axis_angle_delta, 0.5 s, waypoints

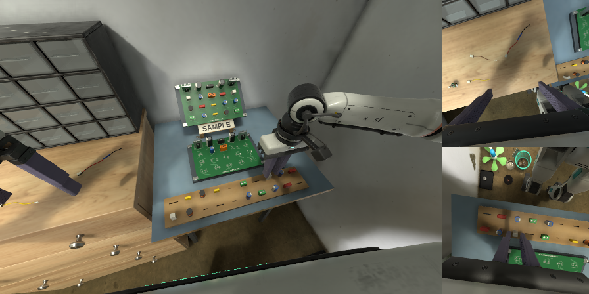R 381 -212 906, 0 0 -100, -12 99 0, 25. L 330 350 1036, 0 0 -100, 0 -100 0, 128. Base. Head -8 49. Camera 147 -11 1330, 65 -9 -75, -14 -99 0

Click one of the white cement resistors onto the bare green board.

right position: 0.1 0.0 -2.3; rotation: -0.20 0.98 0.02 0.1
left position: 0.0 0.0 0.0
base: 0.0 0.0 0.0
